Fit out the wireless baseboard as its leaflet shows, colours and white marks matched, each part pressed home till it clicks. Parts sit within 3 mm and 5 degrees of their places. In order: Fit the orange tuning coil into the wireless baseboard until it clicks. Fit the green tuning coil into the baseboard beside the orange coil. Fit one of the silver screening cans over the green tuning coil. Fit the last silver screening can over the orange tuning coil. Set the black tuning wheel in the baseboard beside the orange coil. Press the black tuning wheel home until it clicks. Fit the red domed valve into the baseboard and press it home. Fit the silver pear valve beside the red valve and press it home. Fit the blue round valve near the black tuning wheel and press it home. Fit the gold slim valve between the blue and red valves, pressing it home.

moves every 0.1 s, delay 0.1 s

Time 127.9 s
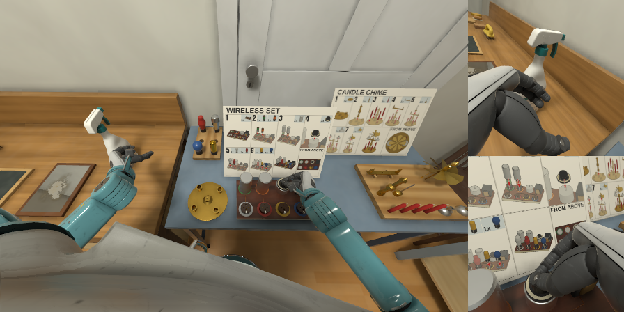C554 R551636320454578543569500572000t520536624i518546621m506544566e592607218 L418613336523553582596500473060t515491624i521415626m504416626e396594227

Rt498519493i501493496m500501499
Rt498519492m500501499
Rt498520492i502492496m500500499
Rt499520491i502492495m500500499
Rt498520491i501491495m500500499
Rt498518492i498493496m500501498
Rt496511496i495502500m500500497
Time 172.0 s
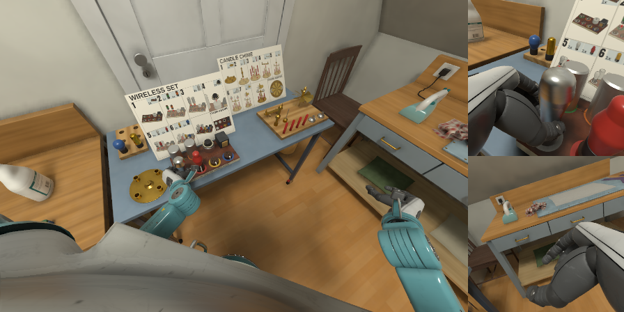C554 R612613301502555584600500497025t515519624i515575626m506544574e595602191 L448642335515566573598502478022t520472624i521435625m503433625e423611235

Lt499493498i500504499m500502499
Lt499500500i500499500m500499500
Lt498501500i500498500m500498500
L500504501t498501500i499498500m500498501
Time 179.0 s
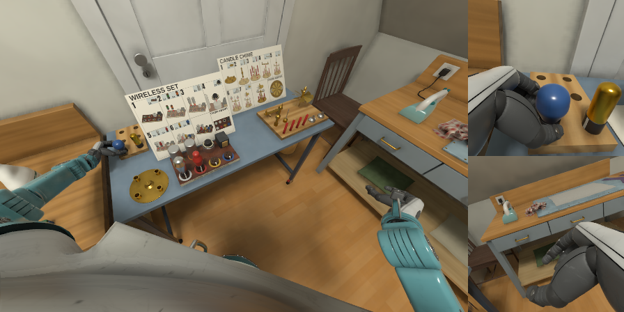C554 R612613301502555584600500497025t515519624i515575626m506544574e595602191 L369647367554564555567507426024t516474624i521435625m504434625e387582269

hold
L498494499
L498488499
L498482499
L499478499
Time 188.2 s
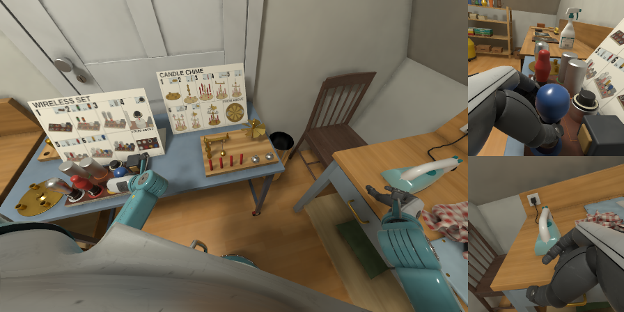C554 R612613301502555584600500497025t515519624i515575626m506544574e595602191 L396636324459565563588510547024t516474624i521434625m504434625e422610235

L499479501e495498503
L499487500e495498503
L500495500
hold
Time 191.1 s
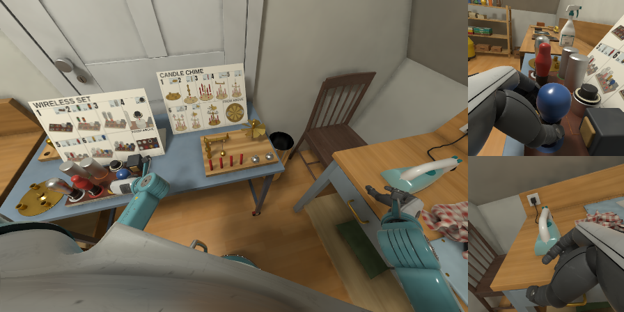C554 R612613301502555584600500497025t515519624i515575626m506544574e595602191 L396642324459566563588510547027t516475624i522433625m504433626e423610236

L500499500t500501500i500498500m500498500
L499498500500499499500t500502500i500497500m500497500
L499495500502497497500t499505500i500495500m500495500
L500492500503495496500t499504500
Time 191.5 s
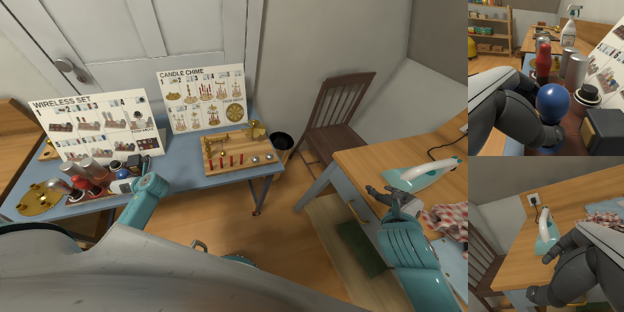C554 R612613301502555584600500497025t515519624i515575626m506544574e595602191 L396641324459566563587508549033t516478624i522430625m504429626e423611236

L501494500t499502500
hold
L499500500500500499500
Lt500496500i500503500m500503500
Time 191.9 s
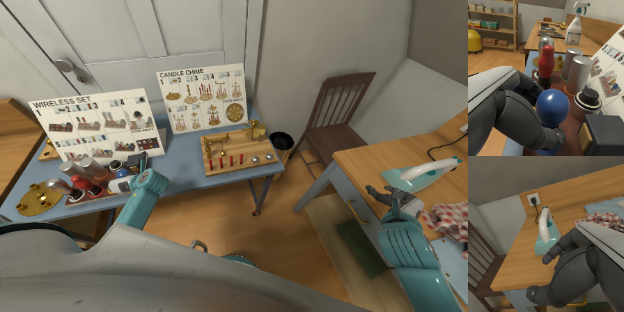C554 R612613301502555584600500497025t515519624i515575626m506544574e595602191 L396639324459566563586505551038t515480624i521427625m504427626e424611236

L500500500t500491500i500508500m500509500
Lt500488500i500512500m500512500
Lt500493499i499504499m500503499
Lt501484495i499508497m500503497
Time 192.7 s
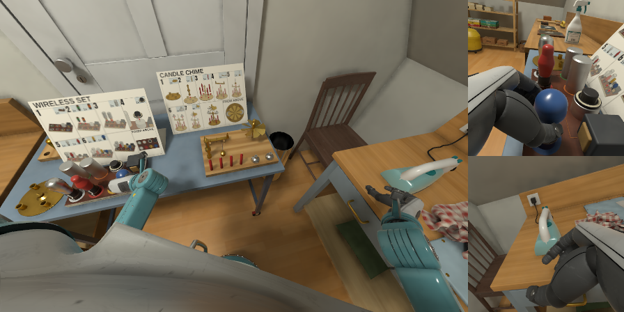C554 R612613301502555584600500497025t515519624i515575626m506544574e595602191 L396639324459566563586504551023t516472624i520434625m504433625e424611236

L499501500
L500502500
L500505499500502500500
L500508499500504500500
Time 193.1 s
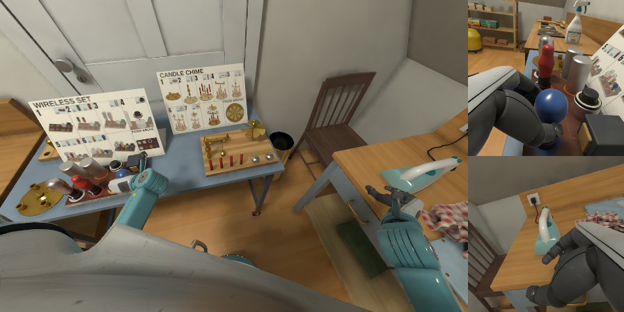C554 R612613301502555584600500497025t515519624i515575626m506544574e595602191 L396639324459566564586504551023t516472624i520434625m504433625e424611236

L500510499500505500500
L500513499499505500500
L500515499499505499500t497474490
L500516499499504499500
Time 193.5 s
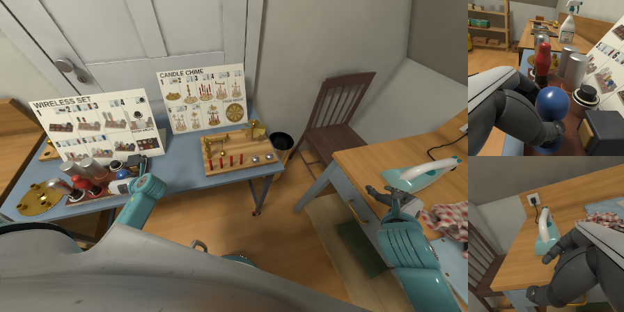C554 R612614301502555584600500497025t515519624i515575626m506544574e595602191 L396641324463565567589505544022t521471624i520435625m504433624e421610233

L500516499t498474491
L500515499
L500515499
hold
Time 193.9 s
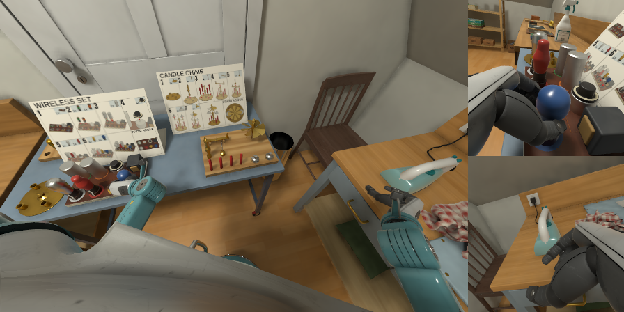C554 R612614301502555584600500497025t515519624i515575626m506544574e595602191 L396642324464564568590505543022t523471624i521435625m504433624e421610233

L499510499498499498500e498500502
L500505500498498498500
L500501500498496498500
L500498500498495499500
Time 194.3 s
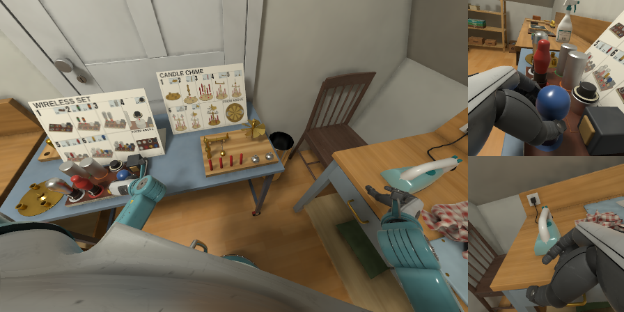C554 R612613301502555584600500497025t515519624i515575626m506544574e595602191 L396642324463565566589505545022t521471624i521435625m504433625e421610233

hold
L499499499
Lt499478492i500514495m501509497
Lt499475490i500516494m501510496
hold
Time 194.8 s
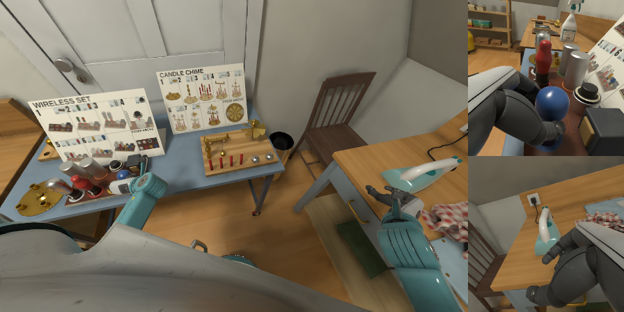C554 R612613301502555584600500497025t515519624i515575626m506544574e595602191 L396642324462566565588505547022t520471624i521435625m504433625e422610235

L499501499501500500500t499475491
L499504499501502500500
L499506499500502500500
L499507499499502500500
L499508499t499487497i500508498m500505499
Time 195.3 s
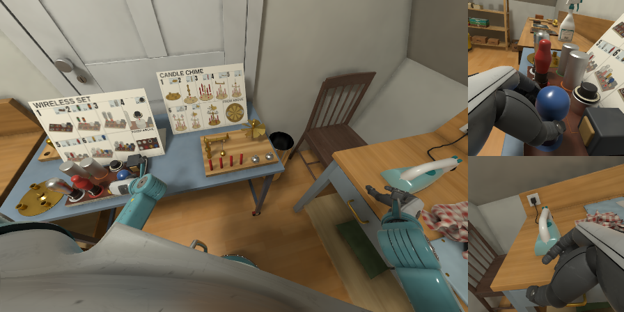C554 R612613301502555584600500497025t515519624i515575626m506544574e595602191 L396642324463565566589504545022t521471624i521435625m504433625e421610234

Lt499500500i499500500m500500501
L500507500t499501500i499499500m500499500
L500505500t498501500i499498500m500498500
L500500501t498500500i500498500m500497500
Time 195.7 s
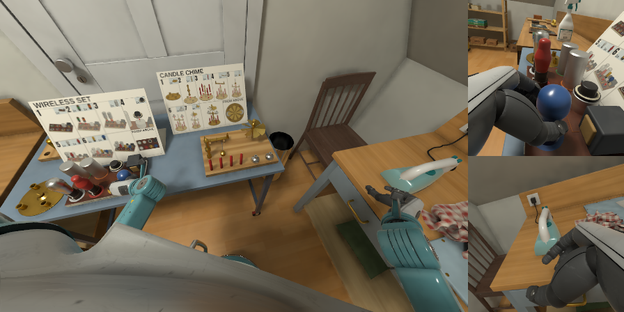C554 R612613301502555584600500497025t515519624i515575626m506544574e595602191 L396644324464566566589505545026t523474624i521433625m504432625e422610233

L500497500500499500500t499501500i500498500m500497500
L500497500500498500500t496509500i500492500m500492500
L500498500t494515499i500489500m500489500
Lt495512500i500490500m500492500
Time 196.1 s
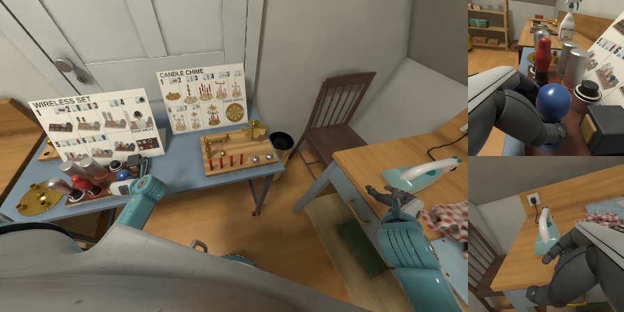C554 R612613301502555584600500497025t515519624i515575626m506544574e595602191 L396643324463566565589505546037t520479624i521428625m504426625e422610234

Lt497505500
hold
L501499499
L505491492
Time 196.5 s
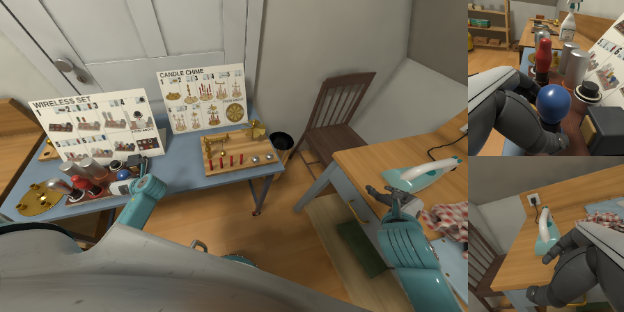C554 R612613301502555584600500497025t515519624i515575626m506544574e595602191 L396642324463566565589505546052t516487624i521420625m504420625e422610234

L509483484
L513479479e500497483
L516479477t499496500i500503500m500503500e500496482
L523484475501505501500t500495500i500502500m500501500e500492474
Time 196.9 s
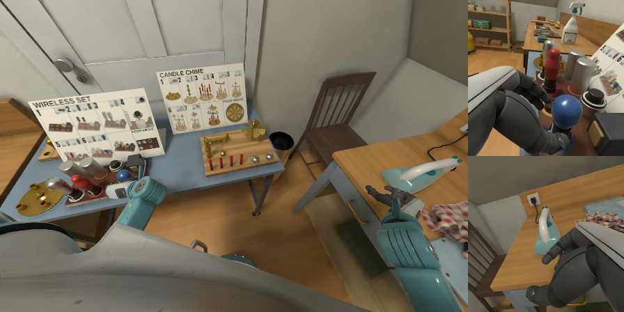C554 R612613301502555584600500497025t515519624i515575626m506544574e595602191 L401634316463566565589504546051t516486624i521421625m504420625e423609227

L531489472501511501500t500486499i500507500m501504500e498487465
L537494469501516501500t500498500i500501500m501500500e494482460
L540496469501518501500t500489498i500508499m500505499e491479461
L538498474501519500500t500505500i500499500m500501500e487478468
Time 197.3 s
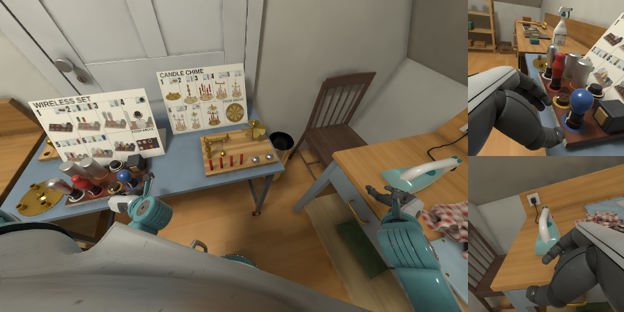C554 R612613301502555584600500497025t515519624i515575626m506544574e595602191 L417631304476565572596505527038t515478624i521426625m504423625e421602212

L533499480502520500500t500505501e483478476
L526500489502520500500e479480485
L520500496502520500500e476482494
L515500503501519500500e474485501
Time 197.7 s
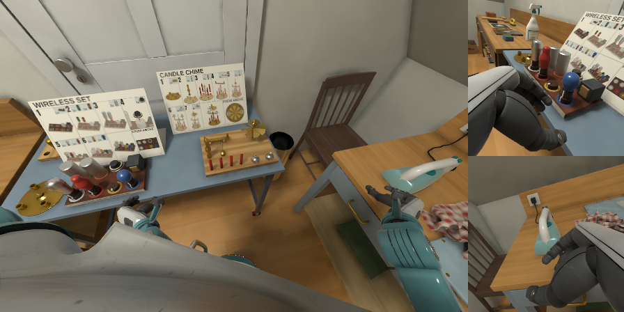C554 R612613301502555584600500497025t515519624i515575626m506544574e595602191 L429630298497563578600505499043t515482625i521424625m504424625e413594205

L511501506501518500500e473486506
L508500507501515500500
L505500505501512500500
L503500503
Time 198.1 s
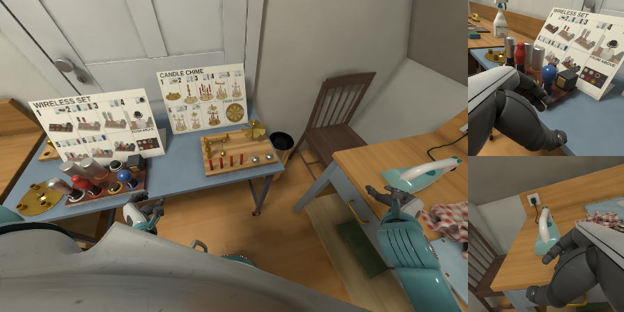C554 R612613301502555584600500497025t515519624i515575626m506544574e595602191 L434631301514562577597506477044t515483625i521424625m504424625e403589207

L501500501500502500500
hold
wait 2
B499502500
B497506500
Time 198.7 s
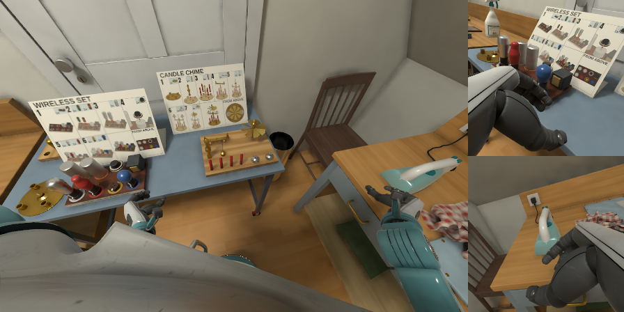C554 R612614301502555584600500497025t515519624i515575626m506544574e595602191 L434631301516562577597506475044t515483625i521424625m504424625e402589207

B495512500
B492519499
B489526499
B486533499
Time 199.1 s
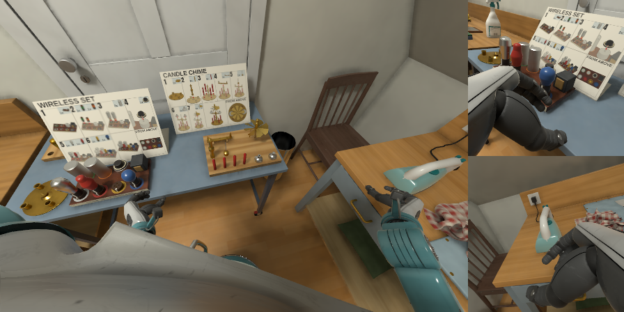C554 R612614301502555584600500497025t515519624i515575626m506544574e593602190 L434631301516562577597506476044t515483625i521424625m504424625e400589207

B484538499
B481543499
B479547499
B478552499
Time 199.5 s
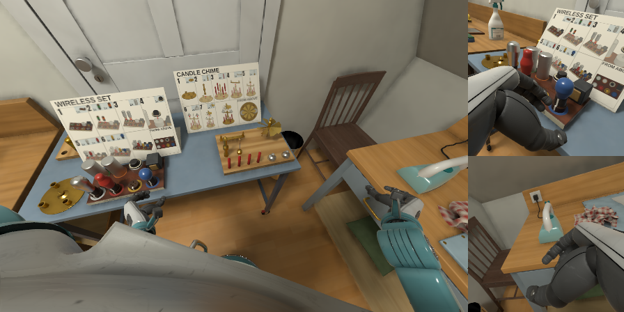C554 R612614301502555584600500497025t515519624i515575626m506544574e592602190 L434631301516562577597506476044t515483625i521424625m504424625e399589207

B476556499
B475559499
B474561499
B473563498
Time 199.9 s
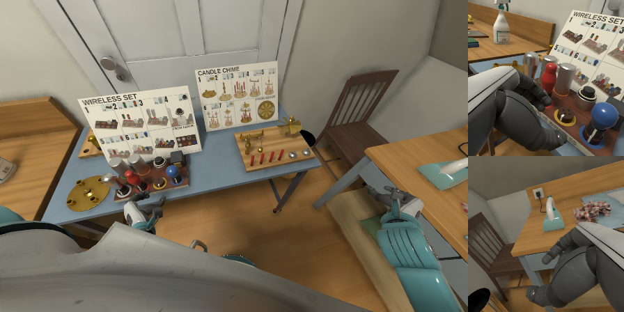C554 R612613301502555584600500497025t515519624i515575626m506544574e591602190 L434631301516562577597506476044t515483625i521424625m504424625e399589207

B472564498
B472565499
B472565499
B472564498
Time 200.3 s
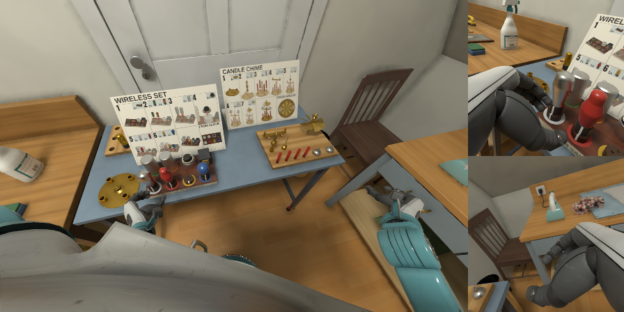C554 R612613301502555584600500497025t515519624i515575626m506544574e591602190 L434631301516562577597506475044t515483625i521424625m504424625e399589207

B473563498
L500500500 B474561499
B475558499
B477554499
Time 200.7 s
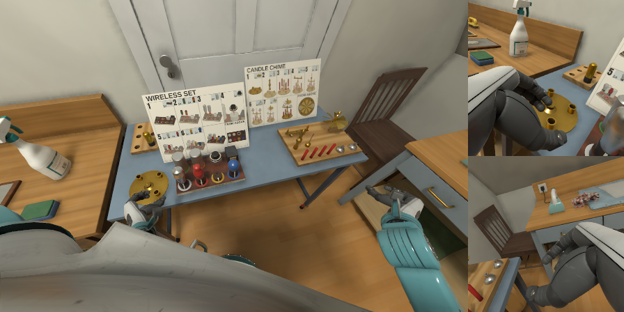C554 R612613301502555584600500497025t515519624i515575626m506544574e592602190 L434631301516562577597506475044t515483625i521424625m504424625e399589207

B479550499
B480546499
B482541499
B485535499
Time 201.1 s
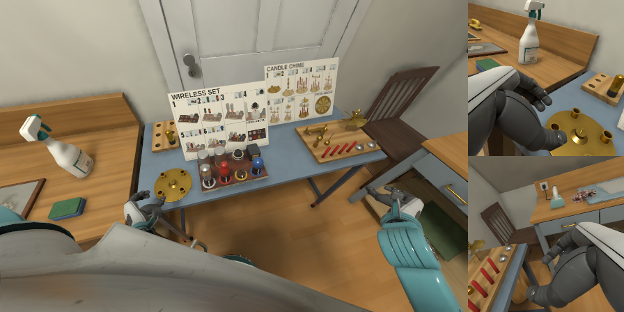C554 R612613301502555584600500497025t515519624i515575626m506544574e593602190 L434631301516562577597506475044t515483625i521424625m504424625e400589207

B488529499
B490523499
B492517500
B495511500
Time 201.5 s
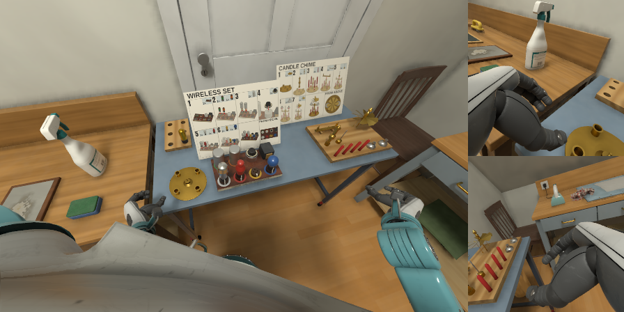C554 R612613301502555584600500497025t515519624i515575626m506544574e595602191 L434631301516562577597506475044t515483625i521424625m504424625e402589207

hold
hold
hold
hold
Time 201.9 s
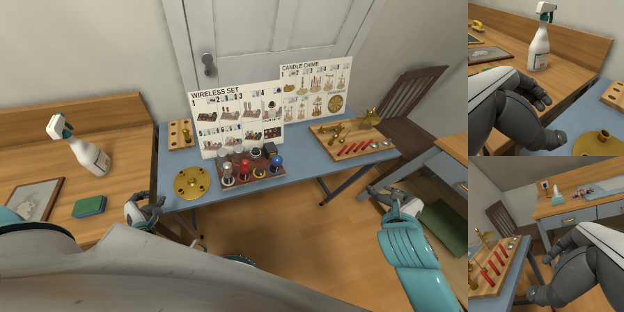C554 R612614301502555584600500497025t515519624i515575626m506544574e595602191 L434631301516562577597506475044t515483625i521424625m504424625e402589207

hold
hold
hold
L497500514500504500500
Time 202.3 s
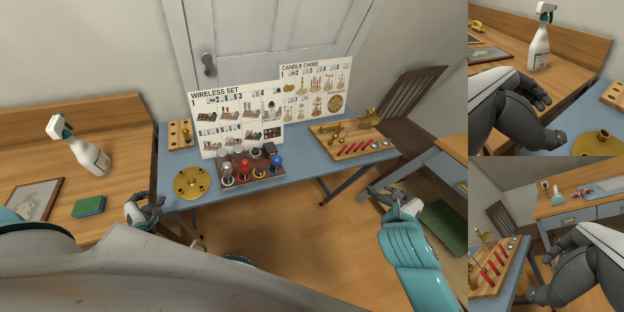C554 R612613301502555584600500497025t515519624i515575626m506544574e595602191 L434631301516562577597506475044t515483625i521424625m504424625e403589207

L493499529501509500500
L491499543501513500500e472497535
L489499550501516500500e467492543
L488499554501517500500e467488547
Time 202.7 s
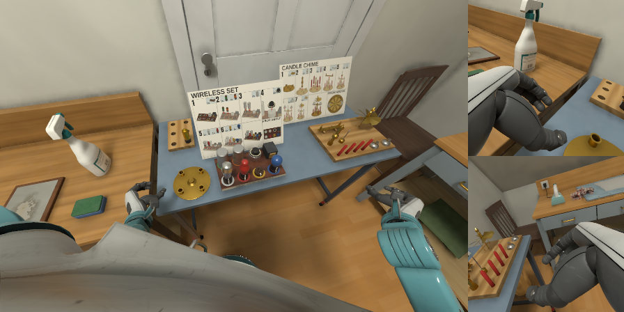C554 R612613301502555584600500497025t515519624i515575626m506544574e595602191 L432631314526561575592506462044t515483625i521424625m504424625e392588220

L488499554501517499500e475488541
L489499555501517499500e482490537
L489499555501517500500e484488540
L488499555501517500500e487489541
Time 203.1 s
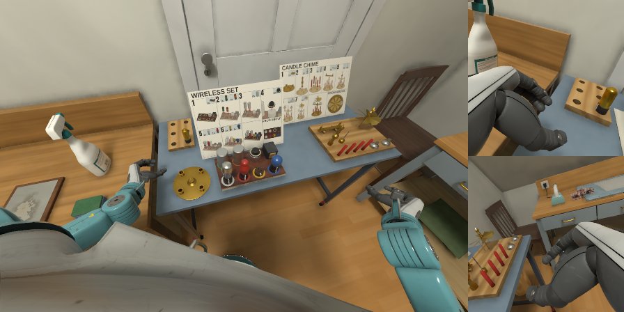C554 R612613301502555584600500497025t515519624i515575626m506544574e595602191 L427630337545559567580506441044t515483625i521424625m504424625e384583238

L488499555501517499500e491490541
L489499553501517499500
L489499550501516500500
L491499541501512500500
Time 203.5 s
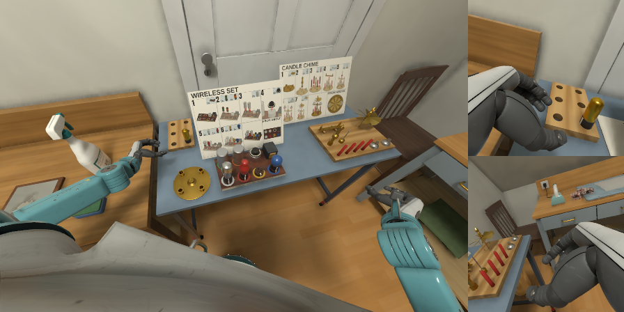C554 R612614301502555584600500497025t515519624i515575626m506544574e595602191 L423630359560558555563507423044t515483625i521424625m504424625e381579255

L493499531500509500500
L497500516500505500500
hold
L500502499
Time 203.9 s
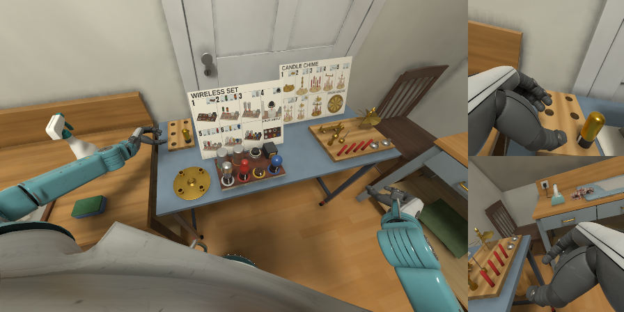C554 R612614301502555584600500497025t515519624i515575626m506544574e595602191 L421629370566557548554507416044t515483625i521424625m504424625e381577263

hold
hold
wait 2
L501500500
hold
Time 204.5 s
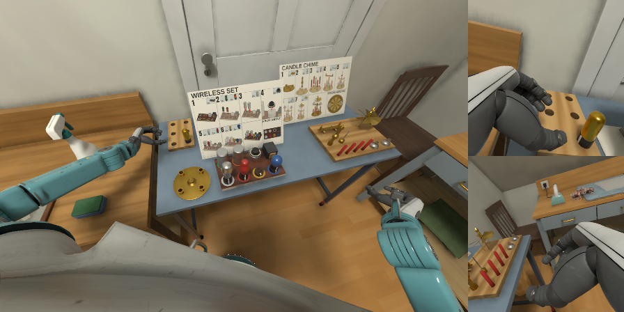C554 R612614301502555584600500497025t515519624i515575626m506544574e595602191 L421630370566558548555507417044t515483625i521424625m504424625e382577263

hold
hold
L510509506
L521518512500499500500
L527522516
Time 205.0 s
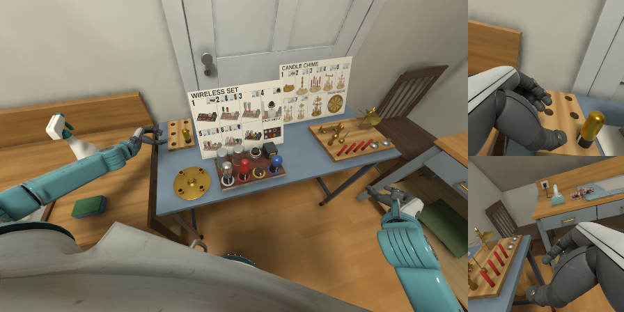C554 R612614301502555584600500497025t515519624i515575626m506544574e595602191 L424632372566557548555507417044t515483625i521424625m504424625e385581266

L528522517500498500500
L525521515
L522518513
L519515512
